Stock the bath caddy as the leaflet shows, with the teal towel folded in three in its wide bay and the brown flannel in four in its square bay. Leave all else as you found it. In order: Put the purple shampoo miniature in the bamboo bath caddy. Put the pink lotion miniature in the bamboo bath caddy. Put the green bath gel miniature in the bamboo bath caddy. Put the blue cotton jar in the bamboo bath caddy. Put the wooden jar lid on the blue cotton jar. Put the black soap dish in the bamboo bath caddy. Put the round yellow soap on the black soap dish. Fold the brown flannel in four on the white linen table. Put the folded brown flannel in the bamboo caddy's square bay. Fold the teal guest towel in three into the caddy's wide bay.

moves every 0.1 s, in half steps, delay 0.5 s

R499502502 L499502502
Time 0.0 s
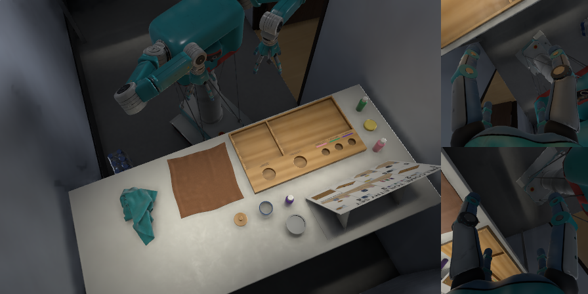C565 R460790455499600500574500567126t500427623i572500623m500572623r428500623e401747414 L533777475499600500425499434126t500573623i573500623m500427623r427500623e567736538

hold
R504502501500498497500
R513504500499496492500
R521508496500494487500
R529510495499490482500
R539508493499488476500e493504499
R547506492495484471500e492502501
R553504491493480467500e491508498
R560502489491476463500e491512495
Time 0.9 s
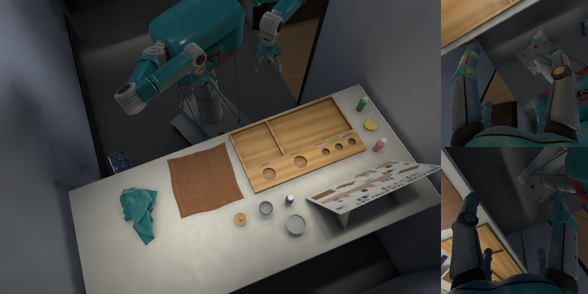C565 R462791455503600500573497569126t500427623i572500623m500572623r428500623e401747414 L533777475499600500425499434126t500573623i573500623m500427623r427500623e567736538

R564496487488472457500e490514497
R567488489483468454500e488516496
R569480491479464450500e490518497
R567472492473460448500e487516497
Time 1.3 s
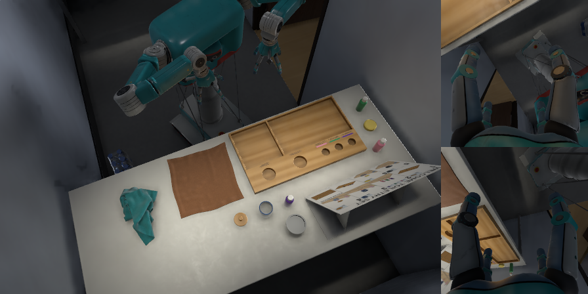C565 R474792452526597500561484578126t500427623i572500623m500572623r428500623e400750413 L533778476499600500425499434126t500573623i573500623m500427623r427500623e567736538

R562466499467458445500e484514498
R555458505461454443500e484518498 L499500502
R546452513455450441500e481520498
R535450523448448441500e481518498
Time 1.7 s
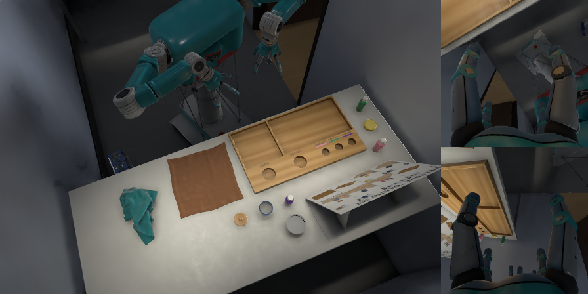C565 R490789450557582500533477592126t500427623i572500623m500572623r428500623e398753412 L533777475499600500425499434126t500573623i573500623m500427623r427500623e567736538

R521450535443448440500
R505454545438446440500
R488462557433444439500
R472472567429442438500
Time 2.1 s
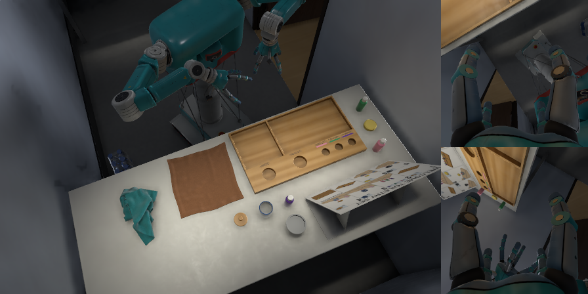C565 R502781450583556505498495600126t500427623i572500623m500572623r428500623e396756412 L533777475499600500425499434126t500573623i573500623m500427623r427500623e567736538

R459484574432442441500
R451488578447442448500
R451486578469440462500e507510495
R451494571484440485500e521508493
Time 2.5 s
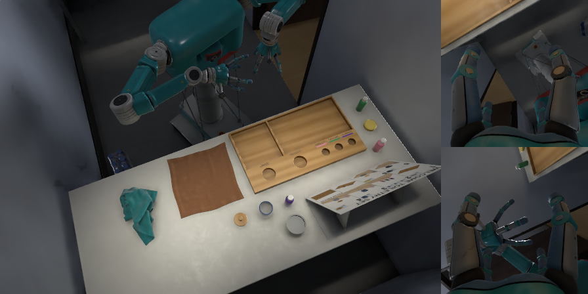C565 R506768461594516530466554577126t500427623i572500623m500572623r428500623e391762411 L533777475499600500425499434126t500573623i573500623m500427623r427500623e567736538

R452512561483440505500e529502492
R450530547476446514500e532498495
R451550530467452522500e528498494
R456564511461460530500e529494495
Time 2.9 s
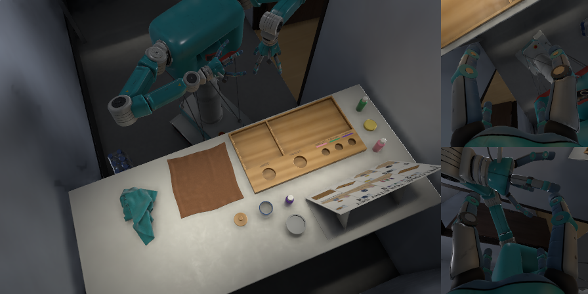C565 R495763478576500565471590534126t500427623i572500623m500572623r428500623e390764411 L533777475499600500425499434126t500573623i573500623m500427623r427500623e567736538

R463574491455470534500e531496496
R471578472450482534500e525496497
R478576454446492536500e524492499
R483570441444500535500e526492500
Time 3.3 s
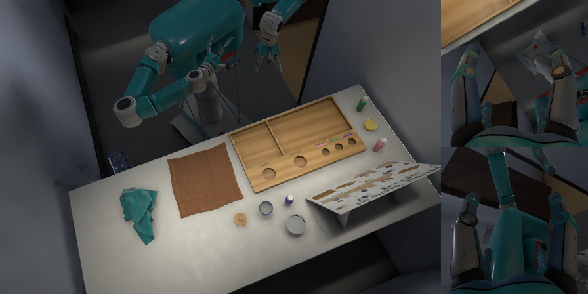C565 R485768488547514587457590508126t500427623i572500623m500572623r428500623e394764410 L533777475499600500425499434126t500573623i573500623m500427623r427500623e567736538

R491562431445506533500e524494499
R496550425445514531500e524496499
R498540425449520526500e523496500
R501530424451522520500e522492502
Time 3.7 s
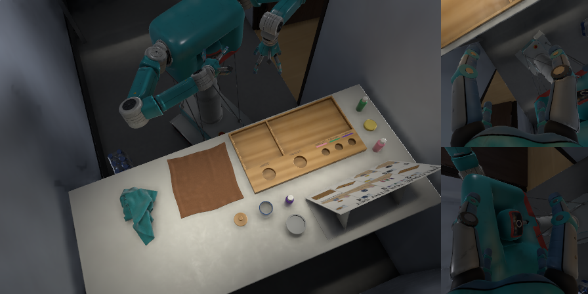C565 R477785484521553582438572469126t500427623i572500623m500572623r428500623e400764409 L533777475499600500425499434126t500573623i573500623m500427623r427500623e567736538

R502520427455524518500e516494500
R501512434460524515500e517496501
R502508440463522511500e513496500
R500502449468520508500e510496500
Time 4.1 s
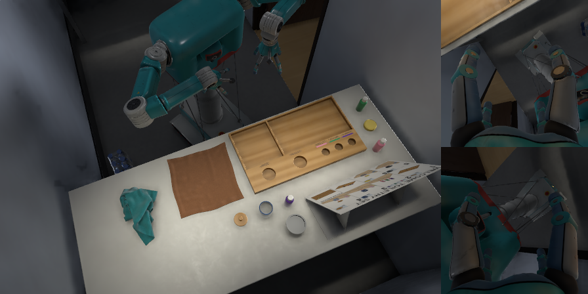C565 R475798468508585552421537451126t500427623i572500623m500572623r428500623e405763409 L533777475499600500425499434126t500573623i573500623m500427623r427500623e567736538

R500500459475518506500e510500500
R501498467479516504500e510500500
R500498477485512503500
R499498489492506501500
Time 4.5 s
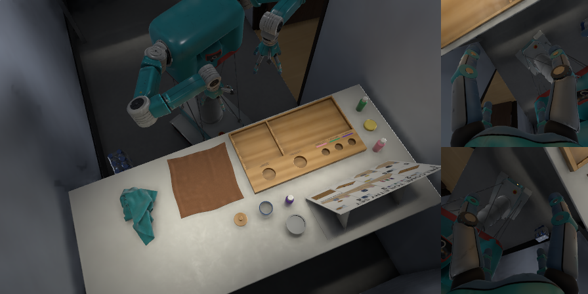C565 R476802451503598521410512458126t500427623i572500623m500572623r428500623e409762409 L533777475499600500425499434126t500573623i573500623m500427623r427500623e567736538

R498502496
hold
hold
hold
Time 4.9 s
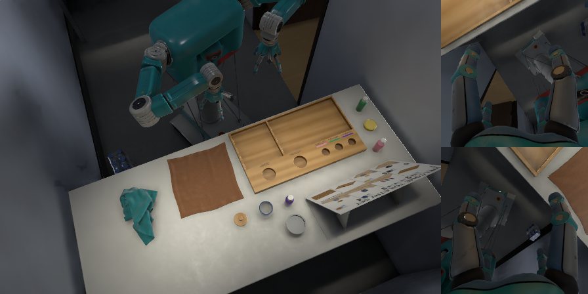C565 R476802441500600502405501469126t500427623i572500623m500572623r428500623e411762409 L533777475499600500425499434126t500573623i573500623m500427623r427500623e567736538

hold
hold
R498502503
hold
hold
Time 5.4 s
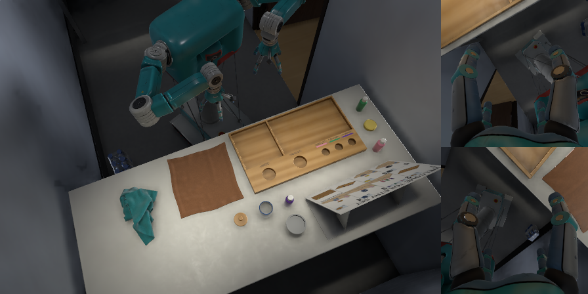C565 R476802440500600500404500471126t500427623i572500623m500572623r428500623e411761409 L533777475499600500425499434126t500573623i573500623m500427623r427500623e567736538

hold
R499496502e503498500 L499496502e501498498
R498488503e503494500 L498488503e502494497
R498478503e504486501 L498476503e502486497
R499468502e504476501 L498468503e500478497
R499458502e503468502 L497458500e497470498
R499450502e503464502 L497450500e495466496
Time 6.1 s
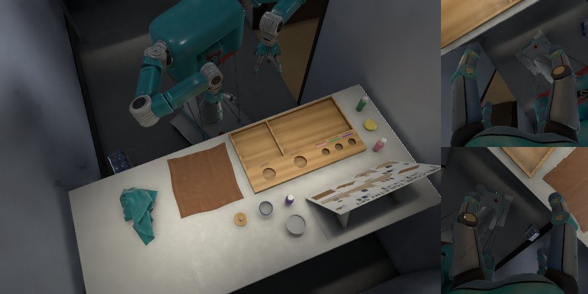C565 R476802440500600500404500471126t500427623i572500623m500572623r428500623e411761409 L533777475499600500425499434126t500573623i573500623m500427623r427500623e567736538

R499452502e503462502 L499452502e497464498
R499456502e503462502 L499456502e497462500
R499460502e502462501 L499460502e497462500
R499460502e500462503 L499460502e498464499
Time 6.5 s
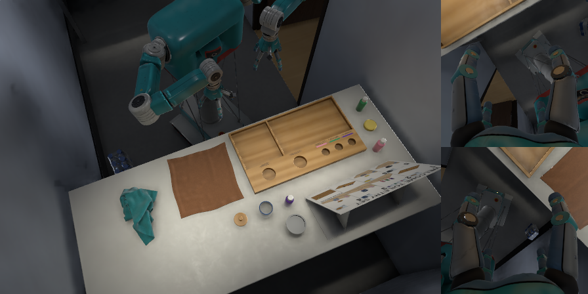C565 R476794440500600500404500471126t500427623i572500623m500572623r428500623e411756409 L532769476499600500425499434126t500573623i573500623m500427623r427500623e567731538

R499460502e500462503 L499460502e498464499
R499464502e502464501 L499464502e498464499
R499462502e502462501 L499464502e498462499
R499460502e502460501 L499460502e498462499
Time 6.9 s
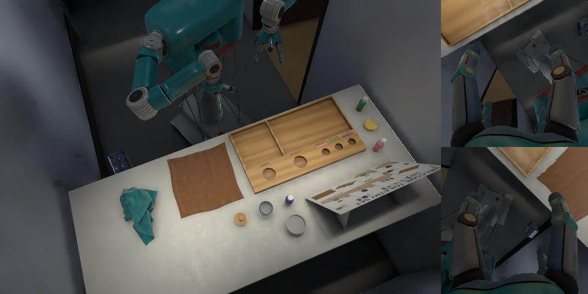C565 R476785440500600500404500471126t500427623i572500623m500572623r428500623e412750410 L532760476499600500425499434126t500573623i573500623m500427623r427500623e566725537

R499456502e502460501 L499456502e498460499
R499458502e502460501 L499458502e498460499
R499460502e502460501 L499458502e498460499
R499460502e502460501 L499458502e498460499
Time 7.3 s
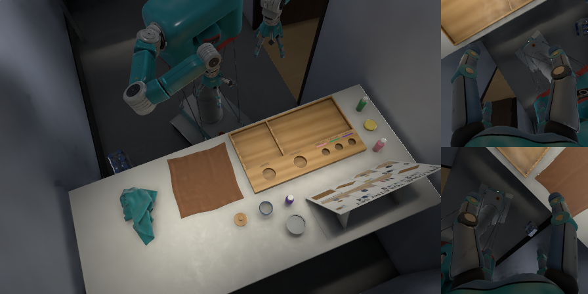C565 R476776441500600500404500471126t500427623i572500623m500572623r428500623e412742410 L533751476499600500425499434126t500573623i573500623m500427623r427500623e566717537

R499460502e502460501 L499460502e498462499
R499462502e502464501 L499464502e498466499
R499466502e502468501 L499468502e500468497
R499466502e503468500 L499466502e500468497
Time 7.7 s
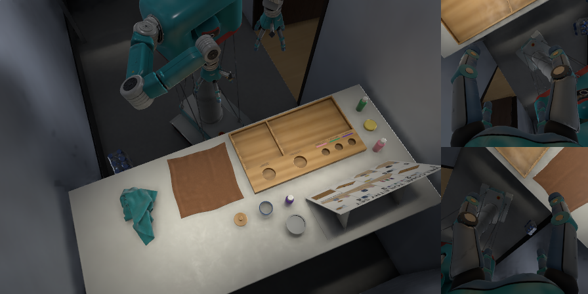C565 R476765440500600500404500471126t500427623i572500623m500572623r428500623e412731411 L533740476499600500425499434126t500573623i573500623m500427623r427500623e565706537

R497470500e503470500 L499468502e501470498
R497478500e500474500 L499478502e502474497
R499488502e503486500 L497488500e502486497
Le501498498
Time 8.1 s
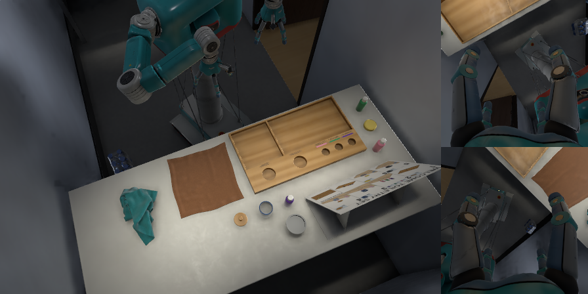C565 R476756441500600500404500471126t500427623i572500623m500572623r428500623e412723411 L533732475499600500425499433126t500573623i573500623m500427623r427500623e565699537

L499502502
hold
hold
hold
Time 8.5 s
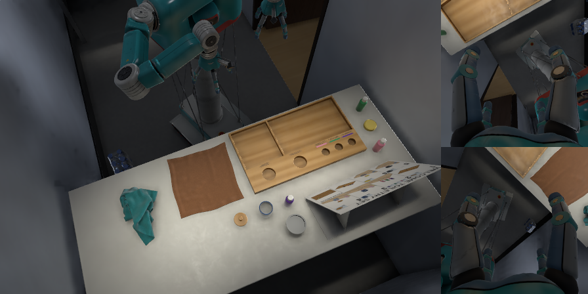C565 R476751440500600500404500471126t500427623i572500623m500572623r428500623e412718411 L533726475499600499425499434126t500573623i573500623m500427623r427500623e566693536

B500500497
B500500487
B500500471
B500499456
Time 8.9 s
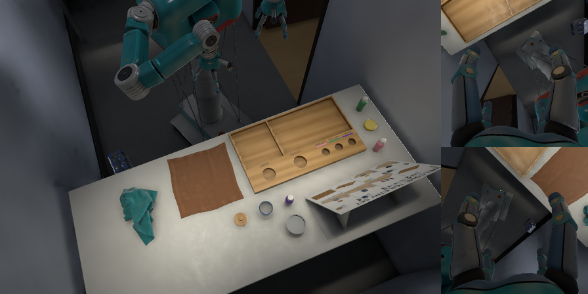C565 R476751440500600500404500471126t500427623i572500623m500572623r428500623e412718411 L533726475499600500425499434126t500573623i573500623m500427623r427500623e566694536

R494500501 L494500501 B500498445
L498502499500502500500 B500496437
B500494432
R499502502 B500492431
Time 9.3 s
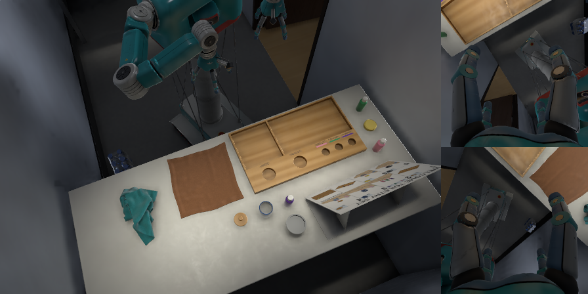C565 R474751440500600500404500473126t500427623i572500623m500572623r428500623e411718411 L532726474499600500424499435126t500573623i573500623m500427623r427500623e566694535

L497500500 B500489437
B500487446
L500502500 B500485458
L503502502 B499483471
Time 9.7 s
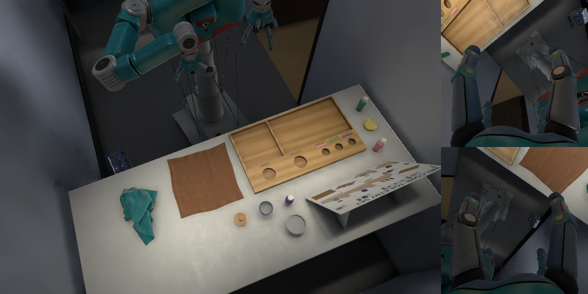C565 R457751439500600500400500490126t500427623i572500623m500572623r428500623e392718420 L520726462499600500413499450126t500573623i573500623m500427623r427500623e565694518

B499481486
R502500504 B502480492
B511480494
R498502499 B523479500
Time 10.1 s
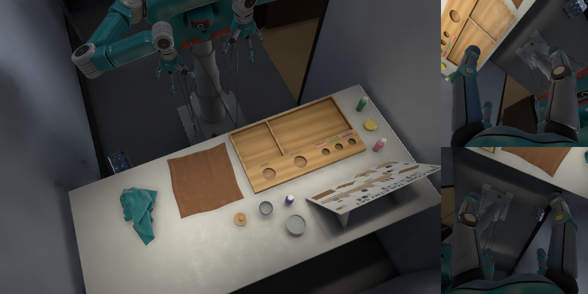C565 R439751440500600500400500509126t500427623i572500623m500572623r428500623e371718435 L505726451499600500405499467126t500573623i573500623m500427623r427500623e560694496

L502504491 B535480510
R506506489502500501500 B545481511
L505504497500498500500 B553482510
B560483508
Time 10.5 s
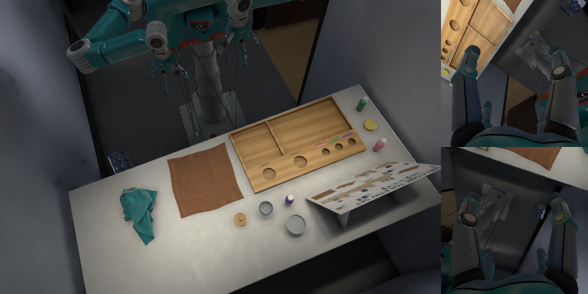C565 R434751441500600500401500515126t500427623i572500623m500572623r428500623e365718441 L501726448499600500404499473126t500573623i573500623m500427623r427500623e558694489

B564483508
B566483508
B566484508
B563484508
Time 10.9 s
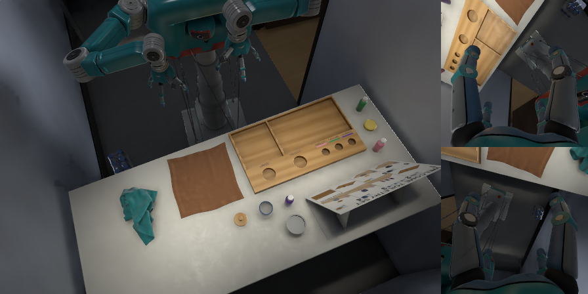C565 R435751422500600500402500520126t500427623i572500623m500572623r428500623e365718426 L502726426499600500403499477126t500573623i573500623m500427623r427500623e560694464

B557485510
R499500507 B549485512
B541485514
B530485517
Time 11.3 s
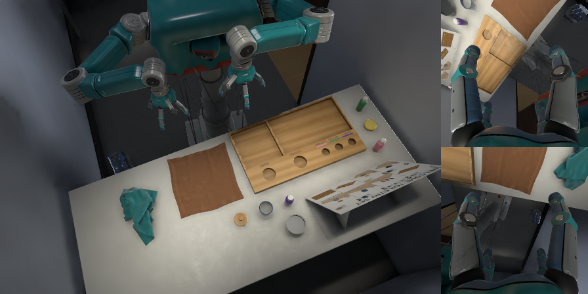C565 R437751396500600500403500524126t500427623i572500623m500572623r428500623e368718403 L504726397499600500402499481126t500573623i573500623m500427623r427500623e564694433

B518485520
hold
hold
hold
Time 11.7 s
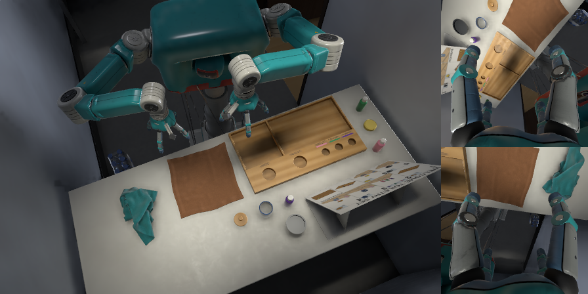C565 R438751378500600500404500527126t500427623i572500623m500572623r428500623e369718389 L505726377499600500401499484126t500573623i573500623m500427623r427500623e565694413

hold
hold
hold
hold
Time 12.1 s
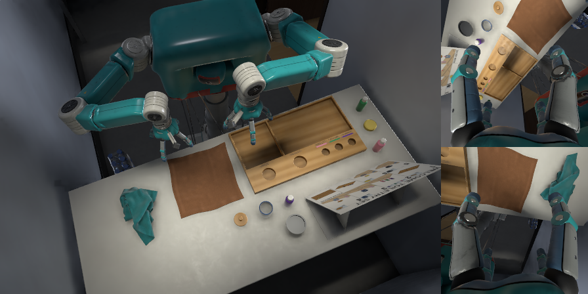C565 R442751372500600500403500524126t500427623i572500623m500572623r428500623e372718379 L508726373499600500402499481126t500573623i573500623m500427623r427500623e568694408

hold
hold
hold
L508516496t500492500i492500500m500508500r508500500e508498503 B500500500
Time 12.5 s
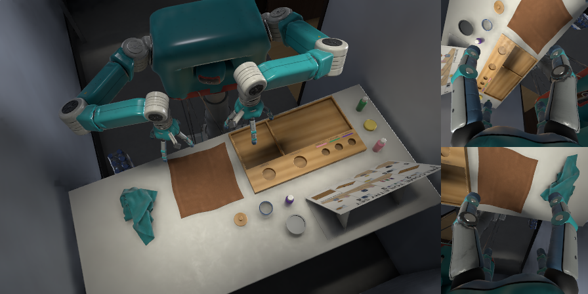C565 R442751372500600500403500523126t500427623i572500623m500572623r428500623e372718379 L508726373499600500402499481126t500573623i573500623m500427623r427500623e568694408

L516534490t500488500i488500500m500512500r512500500e515498507
L526556483t500489500i489500500m500511500r511500500e522516502
L538576469t500491499i489500499m500511499r511500499
L544588461t500494500i489500500m500511500r511500500
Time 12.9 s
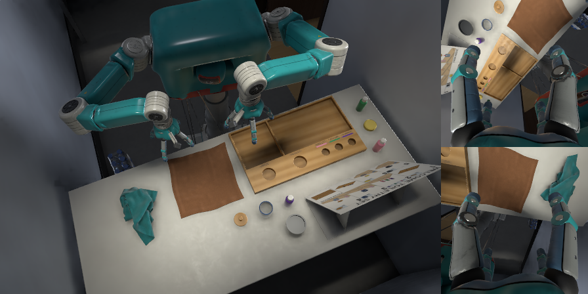C565 R442751372500600500403500523126t500427623i572500623m500572623r428500623e372718379 L508726373499600500402499481126t500573623i573500623m500427623r427500623e568694408

L543590462t500495500i489500500m500511500r511500500
L542588467t500495500i488500500m500512500r512500500
L540588468t500494500i488500500m500512500r512500500
L541588464t500492500i488500500m500512500r512500500
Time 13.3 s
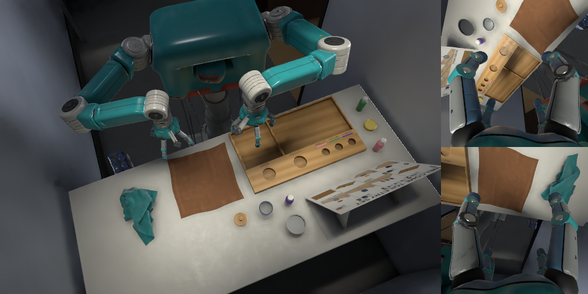C565 R442751373500600500403500523126t500427623i572500623m500572623r428500623e372718379 L513735370500600500402499481107t500560623i560500623m500440623r439500623e571695410

L543590462t500491500i488500500m500512500r512500500
L541588464t500491500i495500500m500505500r505500500
L540588465t500491500i495500500m500505500r505500500
L540588465t500488500i496500500m500504500r504500500
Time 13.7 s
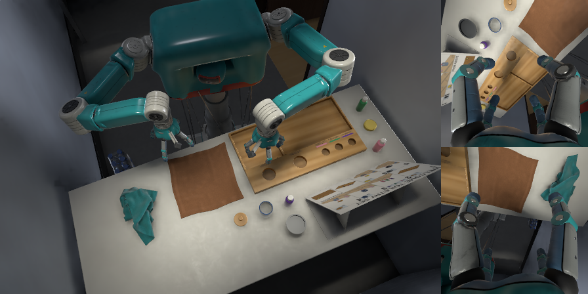C565 R442751372500600500403500523126t500427623i572500623m500572623r428500623e372718378 L522755361499600500402499481086t500553623i547500623m500453623r453500623e577706408

L543588465t500493499i487500497m500513497r513500497
L543588462t500498500i498500500m500502500r502500500
L541588464t500494498i493500498m500507498r507500498
L540584465498500499500t500498500i504500501m500496501r496500501
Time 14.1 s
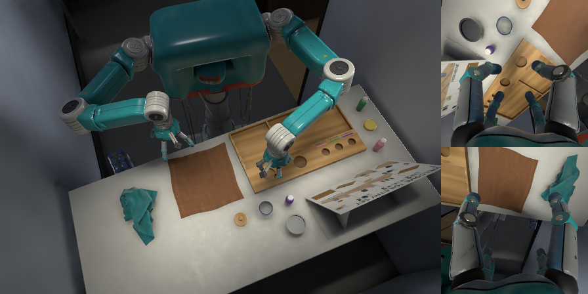C565 R442751372500600500403500523126t500427623i572500623m500572623r428500623e372718378 L533777352499600500402499481063t500541623i536500623m500464623r464500623e580720407

L539578467
L531562474t500501501
L519542482
L508520493
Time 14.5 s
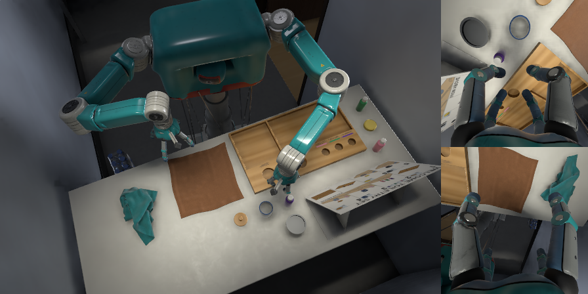C565 R442751372500600500403500523126t500427623i572500623m500572623r428500623e372718378 L541794345500600501402500481050t500534623i529500622m500471622r471500622e579728406

hold
hold
L503518505
L505538509
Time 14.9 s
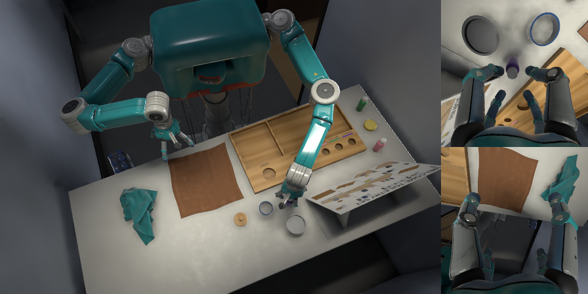C565 R442751372500600500403500523126t500427623i572500623m500572623r428500623e372718378 L549811338500600501402500481050t500532623i531500623m500469623r469500623e572739404

L504560508
L502570504
L500556503
L500532503
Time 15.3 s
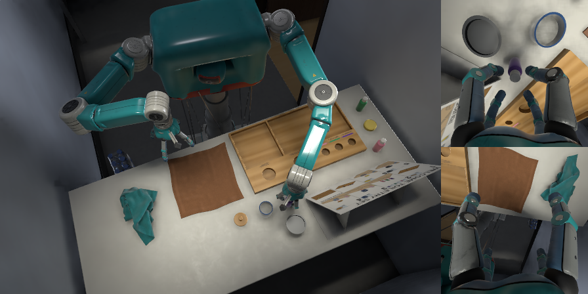C565 R442751372500600500403500523126t500427623i572500623m500572623r428500623e372718378 L549813338500600500402500481050t500532623i532500623m500468623r468500623e572740404

L499514502
hold
hold
hold
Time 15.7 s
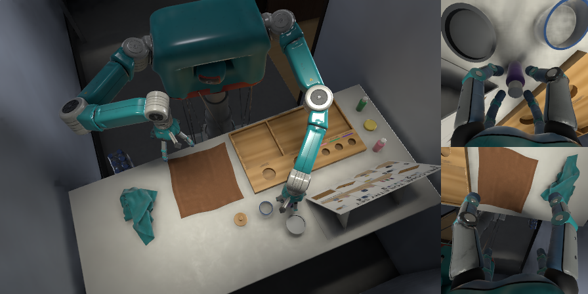C565 R442751372500600500403500523126t500427623i572500623m500572623r428500623e372718378 L550825339500600501402500481050t500532623i532500623m500468623r468500623e570746404

Lt500495500i495500500m500505500r505500500
hold
Lt500495500i495500500m500505500r505500500
Lt500495500i495500500m500505500r505500500
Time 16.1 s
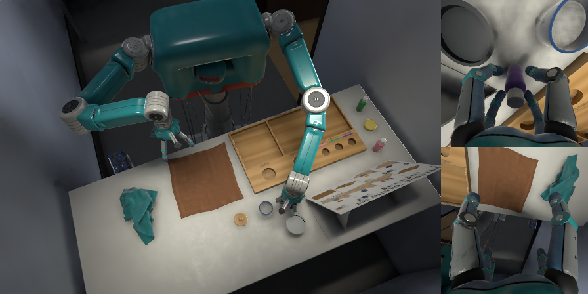C565 R442751372500600500403500523126t500427623i572500623m500572623r428500623e372718378 L550827339500600500402500481050t500532623i532500623m500468623r468500623e568749404

Lt500495500i495500500m500505500r505500500
Lt500495500i495500500m500505500r505500500
Lt500495500i495500500m500505500r505500500
Lt500495500i495500500m500505500r505500500
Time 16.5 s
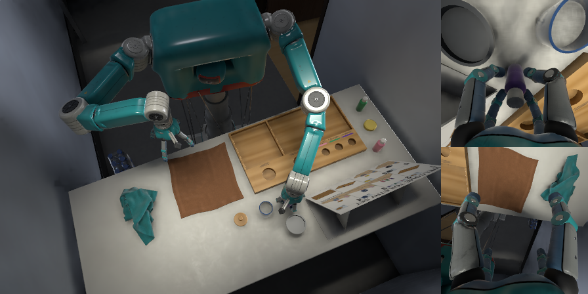C565 R442751372500600500403500523126t500427623i572500623m500572623r428500623e372718379 L550827339500600500402500481041t500527623i527500623m500473623r473500623e568749404

L502502501t500500499i495500500m500501500r500500499
Lt500496498i494500497m500507497r507500497
Lt500488494i485500492m500517492r517500492
Lt500486494i482500491m500520491r520500491
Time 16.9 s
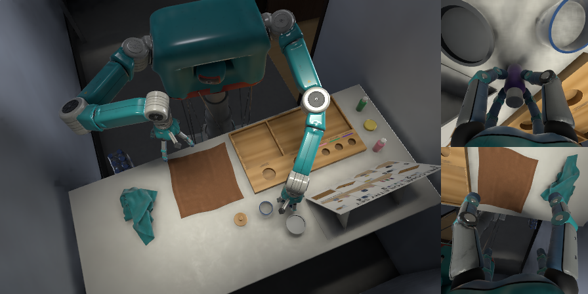C565 R442751372500600500403500523126t500427623i572500623m500572623r428500623e372718379 L550827339500600500402500481031t500522623i523500623m500477623r477500623e568749404

Lm500519491
Lm500518491
L499500502
hold
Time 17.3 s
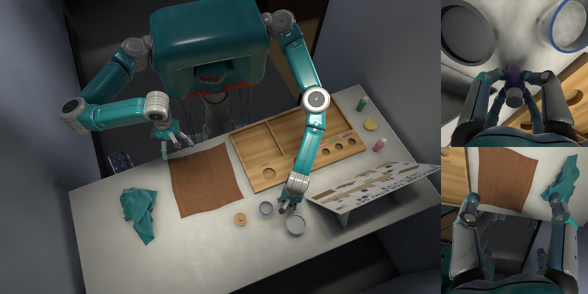C565 R442751372500600500403500523126t500427623i572500623m500572623r428500623e372718379 L550827339500600500402500481028t500520623i520500623m500479623r479500623e568749404

hold
L500484503
L504468508
L518456519
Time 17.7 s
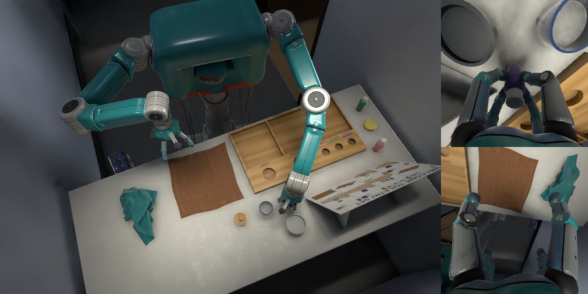C565 R442751372500600500403500523126t500427623i572500623m500572623r428500623e372718379 L550827339500600500402500481027t500520623i520500623m500480623r479500623e568749404

L534452535
L556464552t500486494i482500491m500519491r520500491
L569482565t500485493i479500489m500522489r522500489
L574494571t500483491i477500487m500524487r524500487
